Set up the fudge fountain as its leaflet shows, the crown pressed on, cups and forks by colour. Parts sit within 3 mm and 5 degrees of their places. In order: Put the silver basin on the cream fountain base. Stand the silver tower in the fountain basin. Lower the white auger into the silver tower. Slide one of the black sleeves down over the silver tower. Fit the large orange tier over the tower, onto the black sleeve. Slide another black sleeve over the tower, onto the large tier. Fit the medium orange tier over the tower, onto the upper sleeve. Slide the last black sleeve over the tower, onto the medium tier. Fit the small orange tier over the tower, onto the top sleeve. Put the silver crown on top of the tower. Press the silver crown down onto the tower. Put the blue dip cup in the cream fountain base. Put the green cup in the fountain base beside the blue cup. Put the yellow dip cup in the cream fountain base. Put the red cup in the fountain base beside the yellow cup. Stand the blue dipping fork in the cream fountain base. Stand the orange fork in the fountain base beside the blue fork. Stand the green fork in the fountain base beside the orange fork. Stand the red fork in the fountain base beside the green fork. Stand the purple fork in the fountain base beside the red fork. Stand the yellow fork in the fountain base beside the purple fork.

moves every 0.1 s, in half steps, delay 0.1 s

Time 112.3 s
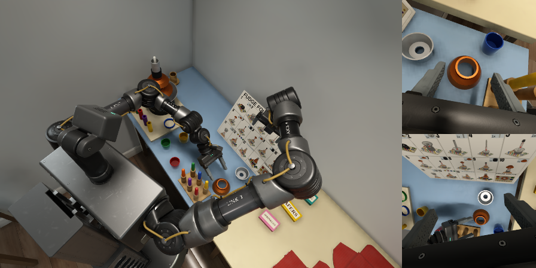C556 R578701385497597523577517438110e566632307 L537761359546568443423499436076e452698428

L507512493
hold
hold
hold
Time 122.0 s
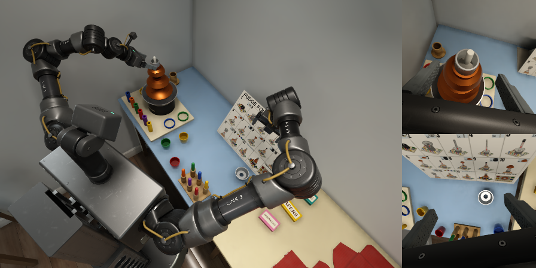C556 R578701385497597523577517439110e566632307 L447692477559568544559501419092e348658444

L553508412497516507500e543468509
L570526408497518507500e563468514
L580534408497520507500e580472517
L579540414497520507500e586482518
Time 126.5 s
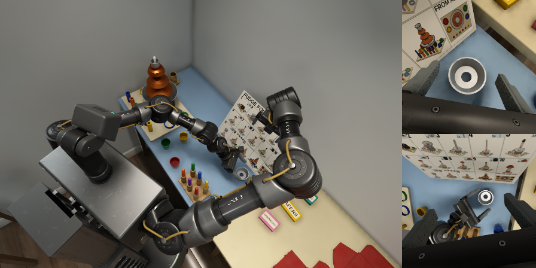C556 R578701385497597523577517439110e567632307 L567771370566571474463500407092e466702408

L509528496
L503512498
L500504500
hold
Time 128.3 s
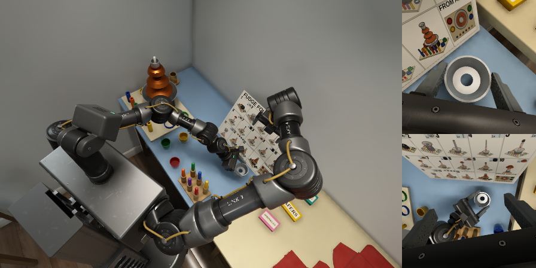C556 R578701384497597523577517439110e567632307 L564765374567571478469501405070e462696417

L436420566498482501500
L435422567498482501500
L431424569500482500500
L431426569500482500500
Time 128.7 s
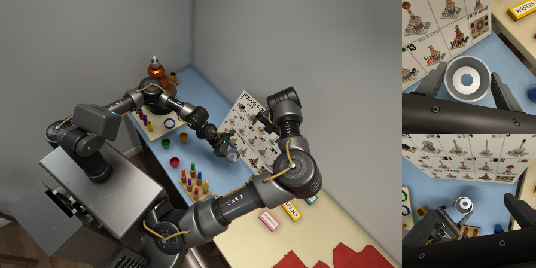C556 R578701385497597523577517439110e567632307 L551749387569571486481500402070e450685432

L430428571500482500500e436436552
L431428572500482500500e433436547
L431428572501482502500
L431430572499480503500
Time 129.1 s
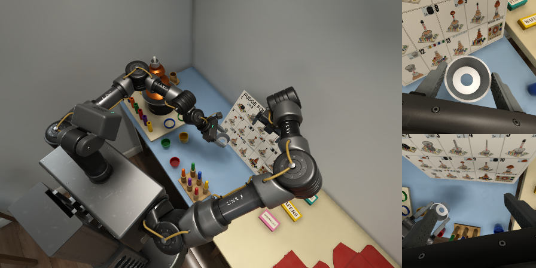C556 R578701385497597523577517439110e567632307 L537734402571570495493500400070e436673441

L431430572498480501500
L429432573500482500500
L428432572500482500500
L426432573500482500500
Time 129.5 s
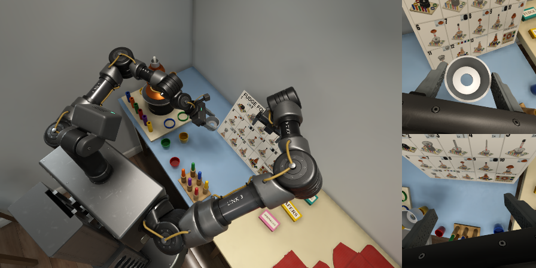C556 R578701385497597523577517439110e567632307 L523720416571570504506500400070e421663448

L427432574498480501500
L427434574499480503500
L427436574501482502500e419454505
L427436574500482500500e416458502
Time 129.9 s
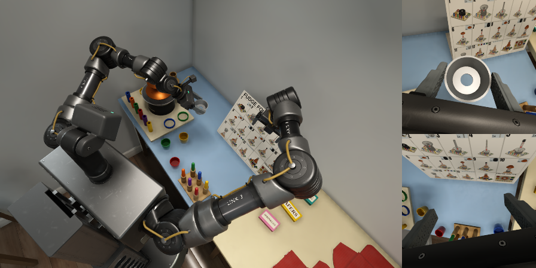C556 R578701385497597523577517439110e567632307 L509707431569571513519500402070e404654450

L426436576500482500500
L427438574500482500500
L426438576500480500500
L426440576500480500500
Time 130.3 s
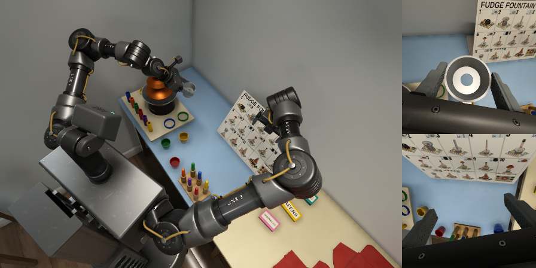C556 R578701385497597523577517439110e567632307 L494694446568570522531500405070e388648450

L424440577501482502500
L424442577501482502500
L424444577500482500500e438482484
L421448579500480500500
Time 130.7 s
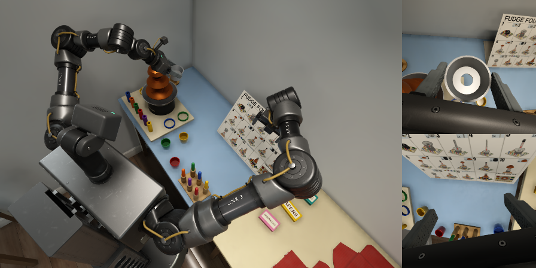C556 R578701385497597523577517439110e567632307 L479682461564571531543500410070e374645448

L419452580500480500500
L419458580500482500500e448482480
L423472578500482500500e450486481
L430488571500484500500e458500488
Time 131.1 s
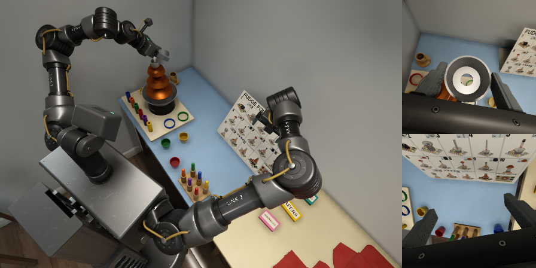C556 R578701385497597523577517439110e567632307 L462673478560571538554499416070e363643444

L449518552501486502500
L470542533501490502500
L487554514
L495548503500498500500
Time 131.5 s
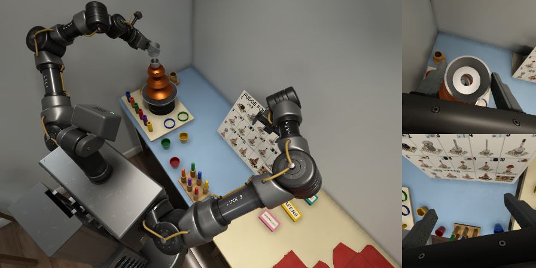C556 R578701385497597523577517439110e567632307 L453678487556571543561500421070e358647445

L499536498
L499524498
hold
L502504499
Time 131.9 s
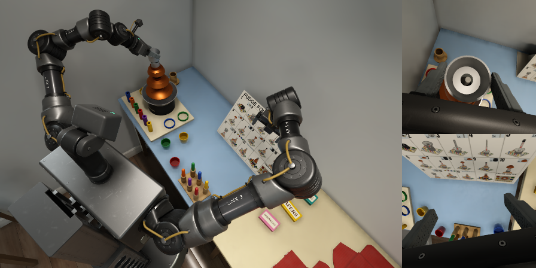C556 R578701385497597523577517439110e567632307 L453685487555571544562500421070e357650446

hold
hold
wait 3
L500502500
L502508499
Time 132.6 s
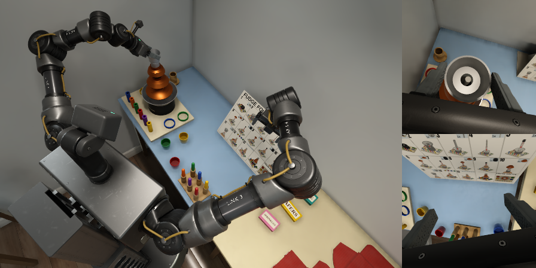C556 R578701385497597523577517439110e567632307 L453685487555571544562500421070e357650446

L502512499
L500512500
L499510498
L499512498
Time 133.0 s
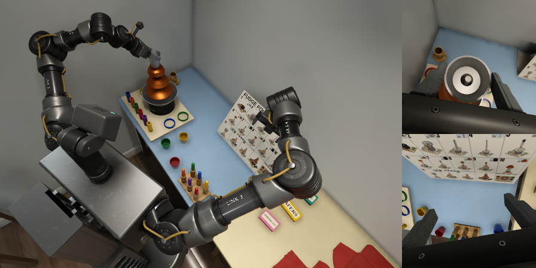C556 R578701385497597523577517439110e567632307 L453687487555571544562500421070e357652446

L499512498
L500512500
L500512500
L500512500
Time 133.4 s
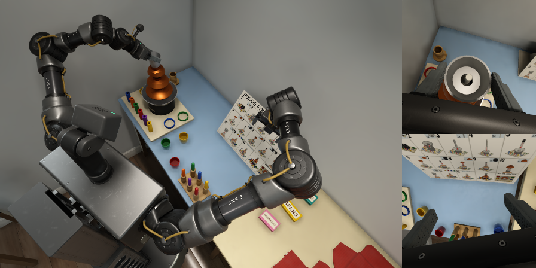C556 R578701385497597523577517439110e567632307 L453690487555571544562500421070e356653446

L499514498
L498518501
L499524503
L499530503
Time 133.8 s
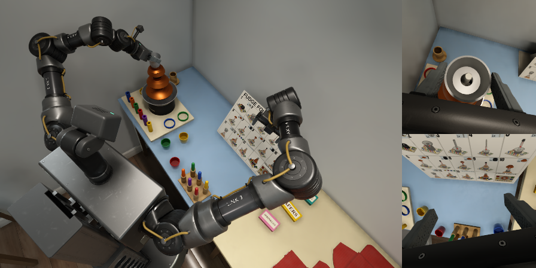C556 R578701384497597524577517439110e567632307 L453690487556570545562500421070e356654446

L498532501
hold
hold
hold
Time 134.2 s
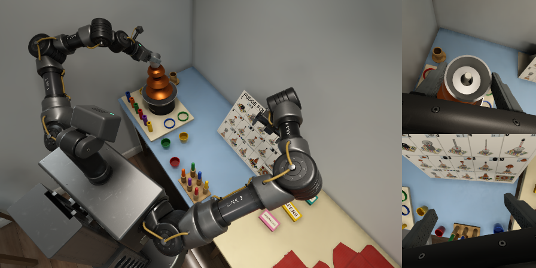C556 R578701384497597524577517439110e567632307 L453690487557569545562500421070e355654447

L501504504500500500500
hold
hold
hold
hold
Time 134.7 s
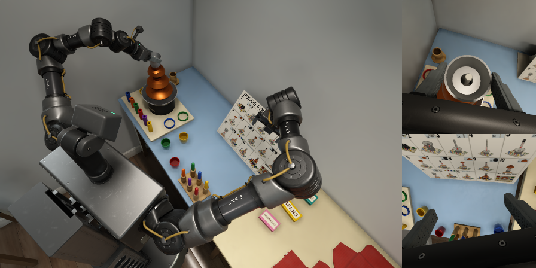C556 R578701385497597523577517439110e566632307 L453690487557569545562499421070e355655446

hold
L499504503
L500500500500500500500
L500500500
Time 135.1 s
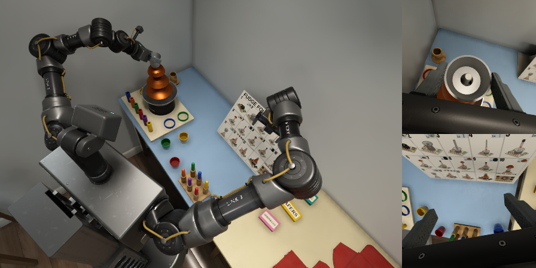C556 R578701384497597523577517439110e566632307 L453690487557569545562500421070e355655446

hold
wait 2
L500500500500500500514
hold
hold
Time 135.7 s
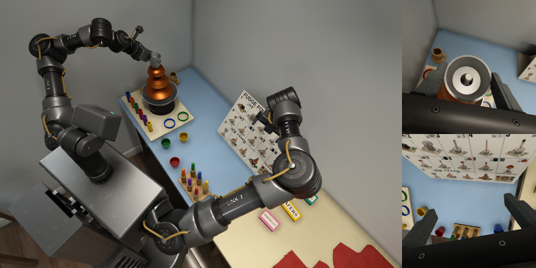C556 R578701385497597523577517439110e566632307 L453690487557569545562500421077e355655446

hold
L500502500498500501500
L497504499498500504500
L496494501496500505500
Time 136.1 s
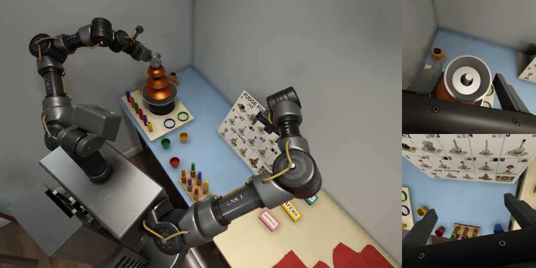C556 R578701385497597523577517439110e566632307 L453691487557570544562500422084e355654447

L496470498
L498458497
L498464497
L499480498
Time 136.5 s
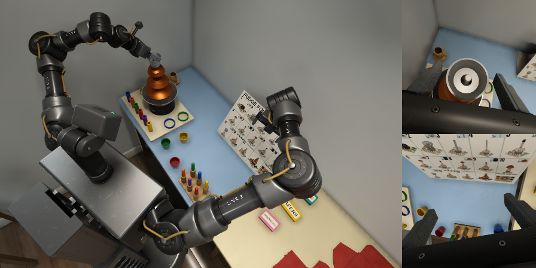C556 R578701384497597523577517439110e567632307 L453684487556571544562500421084e357651446

L500492500
hold
hold
L500500500500500500475
hold
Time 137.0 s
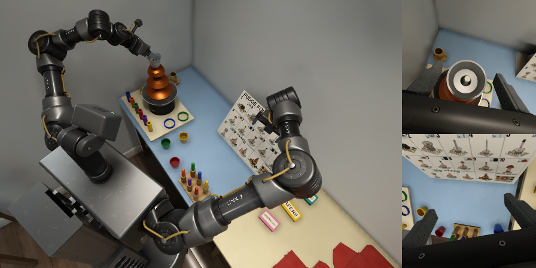C556 R578701385497597523577517439110e567632307 L453683487556571543562500422084e357650446

hold
hold
hold
hold
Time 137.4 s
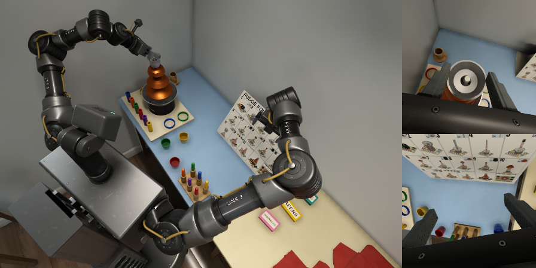C556 R578701385497597523577517439110e567632307 L453683487556571543562500422059e357650446

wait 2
L500502500
L500506500
L500510500
L499512498
L499514498
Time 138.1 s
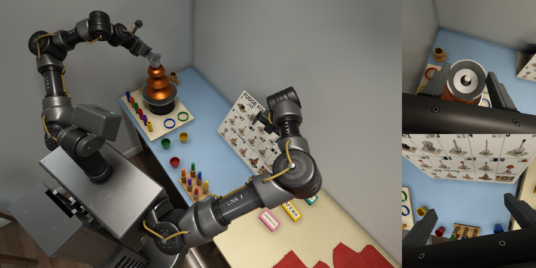C556 R578701385497597523577517439110e567632307 L453685487556571543562499422059e357651446

L500514500
L500512500
L500512500
L500518500
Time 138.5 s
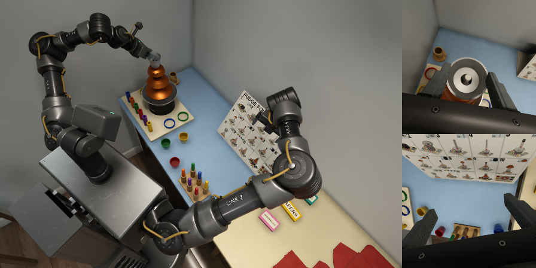C556 R578701384497597524577517439110e567632307 L453686487556570544562500422059e356652446

L498522501
L499528503
L499532506
L499536506
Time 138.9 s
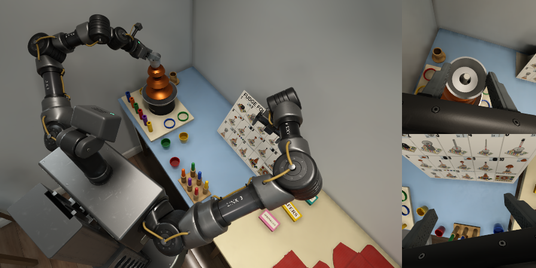C556 R578701384497597524577517439110e567632307 L453687486557569544562499422059e355653446

L499540506
L497546507497500507500
L497550507
hold
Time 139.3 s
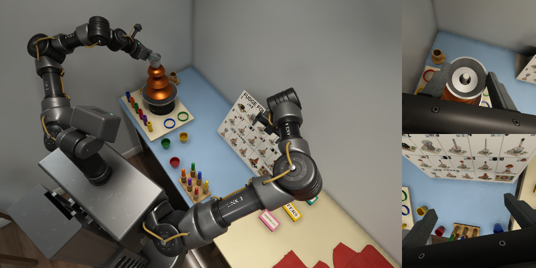C556 R578700383497597524577517439110e567632307 L453687486558567546562500422059e354655446

L501506509498500501500
L501506512498500501500
hold
hold
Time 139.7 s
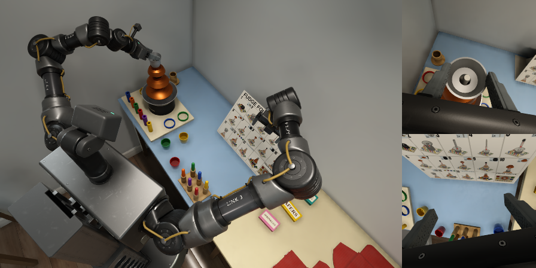C556 R578701385497597523577517439110e566632307 L453687487559566546562499422058e354655446

L499508498
hold
hold
L499504503
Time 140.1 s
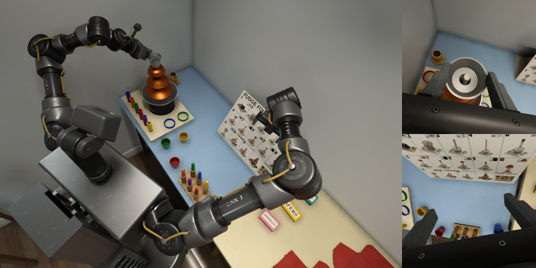C556 R578701384497597524577517439110e566632307 L453687487559567545562499422059e354655446

L499500503499500503529
L501500502
hold
L500500500500500500500
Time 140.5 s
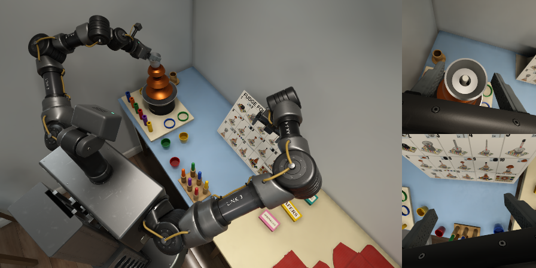C556 R578701385497597523577517439110e566632307 L453687487558568545562499422088e355654446

L500500500
L500508500
L502518503
R500502500 L503522505
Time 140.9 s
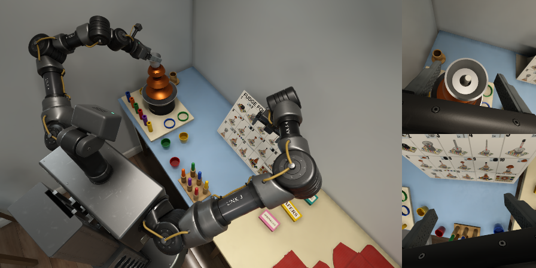C556 R578701384497597523577517439110e566632307 L453688487558568545562499422088e355655447

L503518505
hold
hold
L499500498
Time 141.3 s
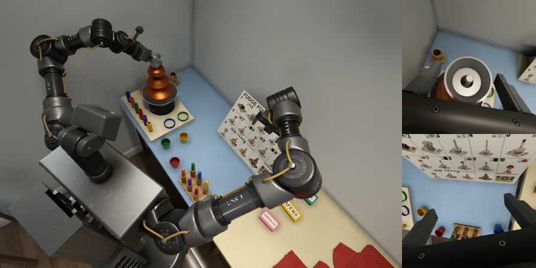C556 R578701385497597523577517439110e567632307 L454691488558568545562499422088e355656447

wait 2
L500500500500500500460
L500500500500500500460
L500500500500500500460
L500500500500500500460
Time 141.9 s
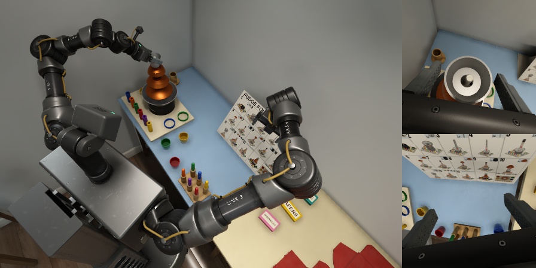C556 R578701385497597523577517439110e567632307 L454691488558568545562499422078e355656447

L500500500500500500471
hold
L500498500
L500496500
L500494500
hold
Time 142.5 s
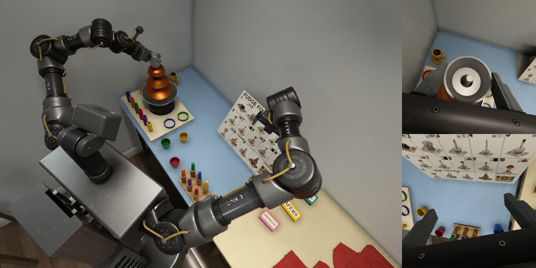C556 R578701385497597523577517439110e567632307 L454691488558568545562499422070e355656447

hold
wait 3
L499502498
L499504498
hold
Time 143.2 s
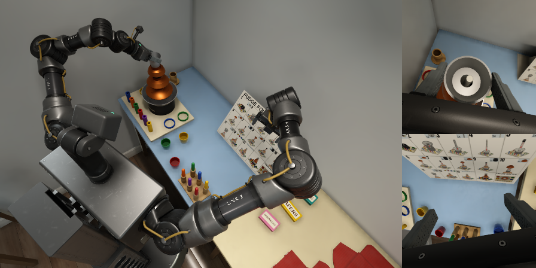C556 R578701385497597523577517439110e567632307 L454691488558568545562499422070e355656447

hold
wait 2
L500500500500500500516
hold
hold
